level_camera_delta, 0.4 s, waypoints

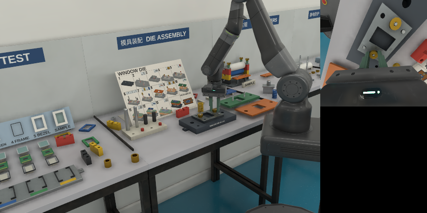R 241 538 1338, 0 100 0, -93 0 36, 23. Base. Camera 600, -2 35 94, 100 7 0

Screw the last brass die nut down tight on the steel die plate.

R500500499500597500477 B500500500
